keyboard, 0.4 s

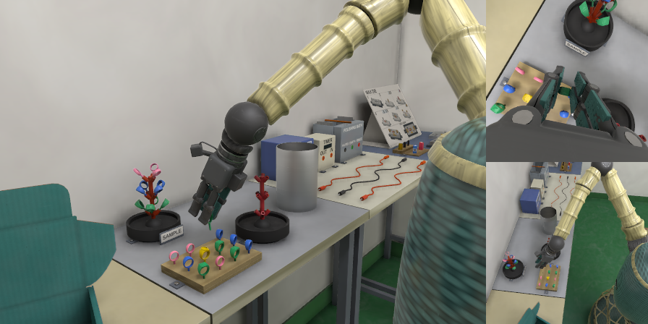R -93 336 861, -42 88 24, 50 0 87, 22. Camera 1261, -1 26 97, 100 2 0

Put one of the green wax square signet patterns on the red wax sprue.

> d15 r14 w35 k6 q14 l14 x2
